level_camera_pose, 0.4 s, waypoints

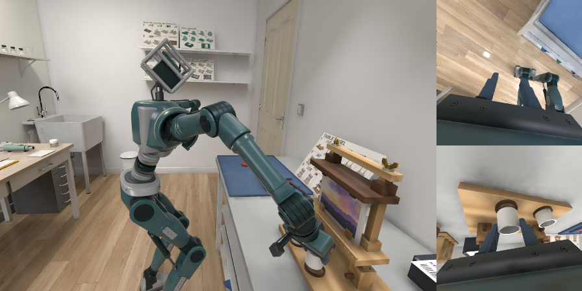R 278 433 484, 48 82 31, -55 0 84, 43. L -153 348 1477, -1 100 -1, 44 0 -90, 46. Base. Camera 514, 1 28 96, 100 -3 0
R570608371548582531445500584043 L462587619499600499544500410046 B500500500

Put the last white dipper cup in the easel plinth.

R570608370548582531446500584033
